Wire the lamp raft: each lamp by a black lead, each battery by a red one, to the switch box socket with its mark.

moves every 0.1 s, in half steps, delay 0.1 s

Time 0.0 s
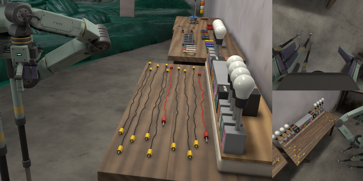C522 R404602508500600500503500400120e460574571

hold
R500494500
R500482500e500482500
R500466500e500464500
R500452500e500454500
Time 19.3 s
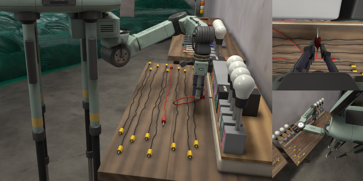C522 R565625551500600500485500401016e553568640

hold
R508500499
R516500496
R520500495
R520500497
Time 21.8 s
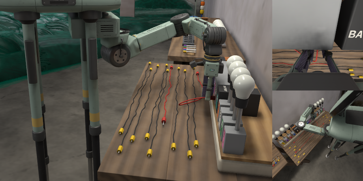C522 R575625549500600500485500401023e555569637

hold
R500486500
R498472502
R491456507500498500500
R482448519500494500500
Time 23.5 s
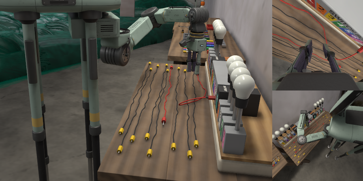C522 R569614605501600497546497411034e515569680

R519508610500466500500
R517506607500466500500
R518508606502464500500
R519508610502464498500e448506517
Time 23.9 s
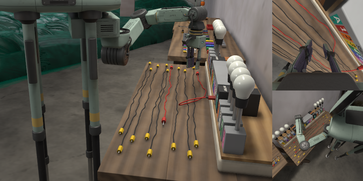C522 R573616628502600497567497426034e502573686

R518508606500466498500
R519508608500464498500
R520512604502464500500
R524516600502466500500e484504504
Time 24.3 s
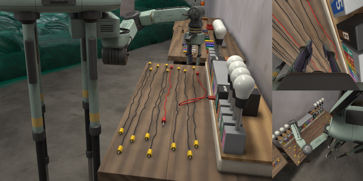C522 R577618652503600497584496447034e494575689

R534532590502466498500e498508502
R543546577500466498500
R549560562500466498500
R551564548502470498500
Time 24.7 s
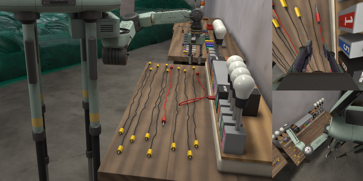C522 R584625670504600497595496470034e495579690

R539558533502480498500
R525546521502490498500
R512530511e506506499
R507518505e502500500
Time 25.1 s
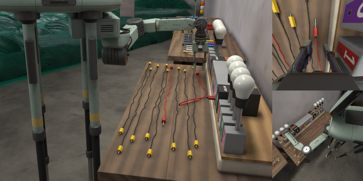C522 R591637677505600498598495482034e499584690

hold
hold
R500500498500498500500
hold
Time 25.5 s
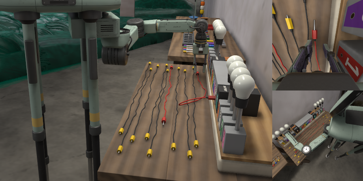C522 R592638678505600499598495482034e499584690

R500500500500500500500
R500500500500500500490
R499504504500500502500
R497510510501500504500
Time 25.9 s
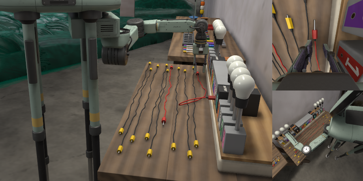C522 R592639678504600499598495483029e500584690

R494516517501500506500
R494522519501500506500
R496524515501500504500
R497524510501500504500
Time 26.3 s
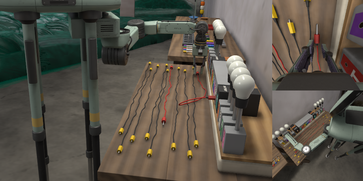C522 R591643681501600499599499483024e500586690

R499516506
R500510502
hold
R500506500500500500476
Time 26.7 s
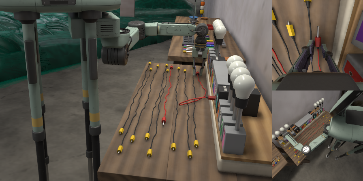C522 R591645682499600500599500483024e501587690

hold
hold
R502506502500500498500
hold
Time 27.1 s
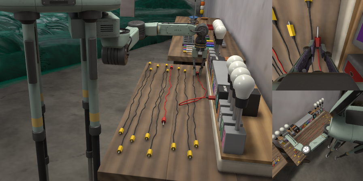C522 R590645682499600500599501483017e501587690

hold
R502506500
hold
hold
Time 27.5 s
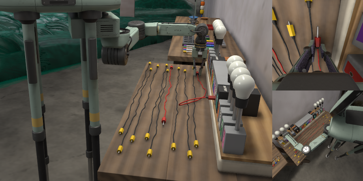C522 R590645682499600500599501483016e501587690

hold
R502496498
R501484494500502498500
R496468488500508500500
R492456483500516500500e494472497
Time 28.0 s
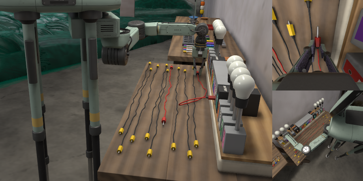C522 R590643681500600500598500482016e500586690

R487456478500526500500
R482462474500534500500
R482464472500538500500
R480466474498538502500
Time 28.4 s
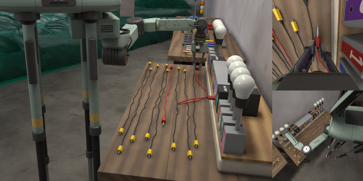C522 R587634676500600500593500462016e498581689

R480466474498538502500
R482468472500538500500
R482468472500538500500e490484499
R482468472500538500500e492482499
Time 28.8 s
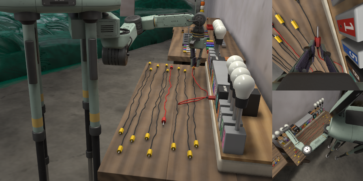C522 R583627671500600500578500438016e496579689

R480468472500538500500e492486499
R480470472500538500500
R480474468498538502500
R481480464498538502500e496492499
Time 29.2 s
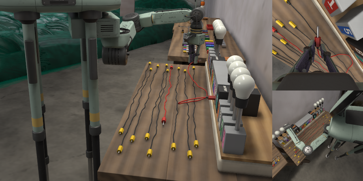C522 R579620665501600500558500418016e494577689

R479486463500538500500e487474496
R478490461500538500500e487468494
R480494460500538500500e494484497
R487500461498538500500e504502499
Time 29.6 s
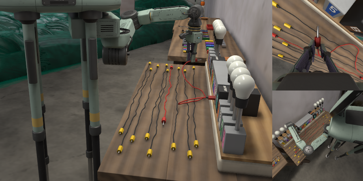C522 R575617656500600501532500405016e492572689

R499508464498538500500
R507516465500538500500
R516522466500538500500
R518524467500536500500
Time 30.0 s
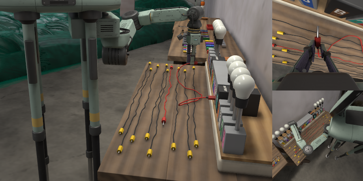C522 R575619649500600500504500400016e496576689

R519526473500528500500
R519522479500520500500
R516516488500512500500
R509510495
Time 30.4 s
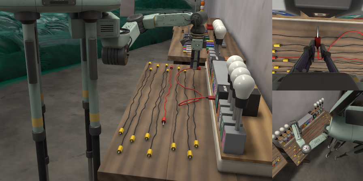C522 R579624643500600500485500401016e502579688

R504506499
hold
hold
hold
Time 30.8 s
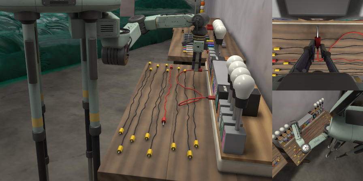C522 R580625643500600500484500401016e503579688

hold
R508500499e504494497
R518500498e513492494
R522500497
R520500497
R522500497
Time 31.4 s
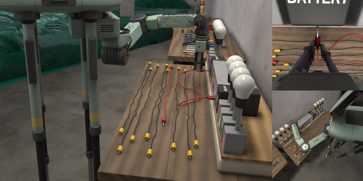C522 R583625643500600500484500401016e506578686

R528500496
R528500496
R529500494
R529500494
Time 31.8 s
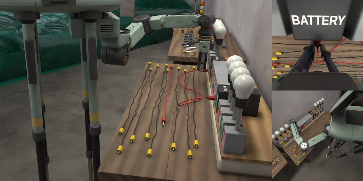C522 R588625642499600500484500401016e511578685

R535500493
R525500495
hold
hold
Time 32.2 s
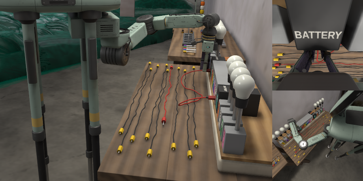C522 R590625641497600501484500401016e514578683

R506502499
R498502500
R496502501e485498506
R498500500497502496500
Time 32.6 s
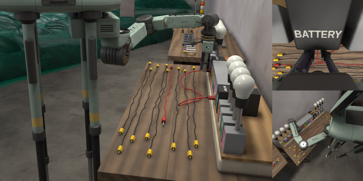C522 R590625641500600501485501401016e512578684

hold
hold
R498500498500500500510
R498500498500500500507
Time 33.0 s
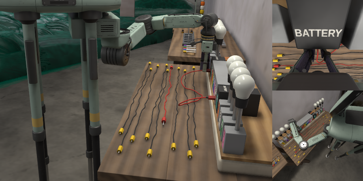C522 R590625642500600500484500401016e512578684

hold
hold
hold
hold
R500488500
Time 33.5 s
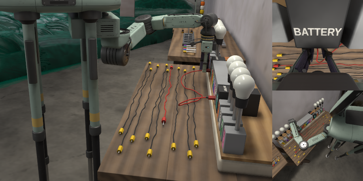C522 R590625641500600500484500401023e511578684

R498474500
R490456497500502500500
R479446491500506500500
R458452475500512500500e478472501
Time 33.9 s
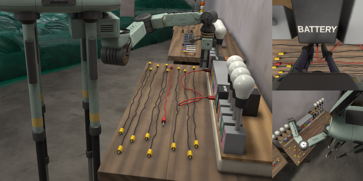C522 R589618641500600500483500401023e510575684

R440466458500518500511e472476504
R435480440500522500500
R442490427500526502500
R458500413500528502500
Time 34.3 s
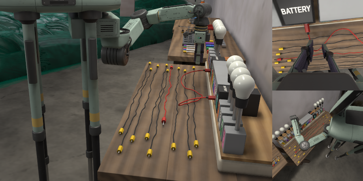C522 R576612631501600500470500405034e507572684

R470504399500530500500e542490480
R477506392498530502500e555488472
R482506396498530502500e562490465
R484508395498530500500e567492459
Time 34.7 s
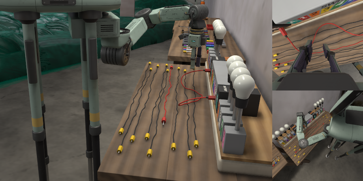C522 R570612610500600500450500414034e518569679

R483508393498532500500e570492452
R483506393500532500500e571488446
R483506393500530500500e570486438
R482506396498530500500e568492434
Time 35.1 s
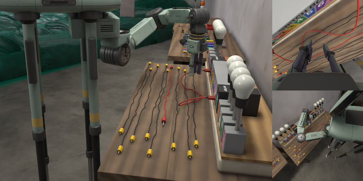C522 R567614587501600501431501428034e533566667

R482508396498530500500e567494428
R484506397498530500500e562492423
R484506395498530500500e559492415
R483506391498530500500e556496410
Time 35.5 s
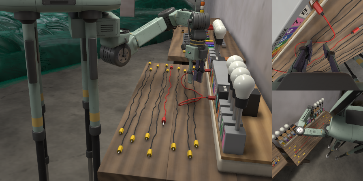C522 R563615565500600500417500445034e547564650

R482508394500530500500e552498404
R484506397500530500500e544500405
R484506395498530500500e537500402
R483506393498532500500e533504401
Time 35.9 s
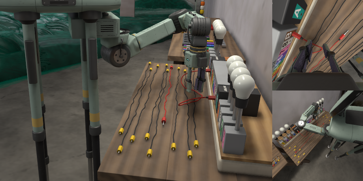C522 R559617542500600501406500465034e557564628

R484506395498530498500e527506399
R484508397498530498500e519506399
R486516399498530500500e515514399
R493532406498530500500e512524408
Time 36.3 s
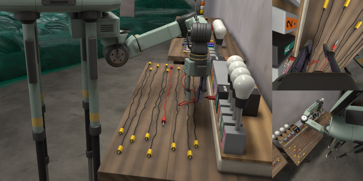C522 R555618519500600500401500487034e561566606

R501546417498530498500e509532420
R504560429498528498500e507538432
R508568438498526500500e506542443
R508562456500516500500
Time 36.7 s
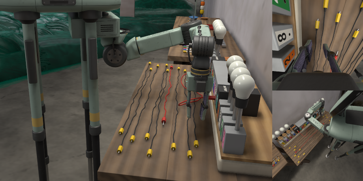C522 R555629502500600500400500509034e563573590

R506548473500508498500
R502530486498504498500
R501518494
hold
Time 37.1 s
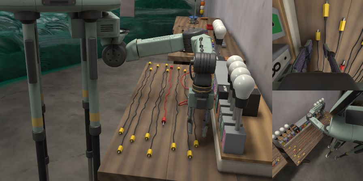C522 R556638496500600500401500515034e563578586

hold
hold
R499508496500500500488
R499516492
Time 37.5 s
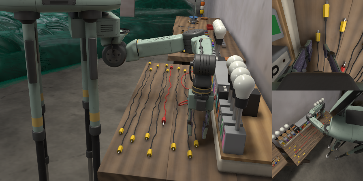C522 R556639496500600500401500515033e563578586

R496526488500502500500
R496530488
R497526492
R499518496e499502496
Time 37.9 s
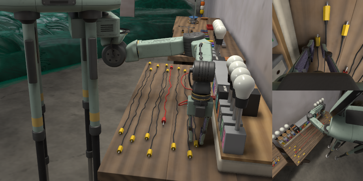C522 R555645493500600500401500516022e563582584

hold
hold
hold
R500502500500500500478
hold
